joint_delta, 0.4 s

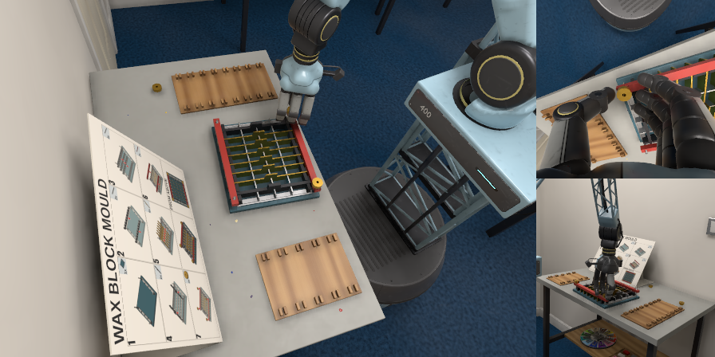R joints 85 38 53 137 -61 34 -38, 395 -275 873, 0 0 -100, 56 83 0, 35, tips 0 -30 176, 30 27 178, 0 28 178, -30 27 178. Torso joints 505. Camera 836 243 1610, -32 -40 -86, -88 46 11

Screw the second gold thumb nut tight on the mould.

R555555573500438562129499t500500500i500500500m500500500r500500500
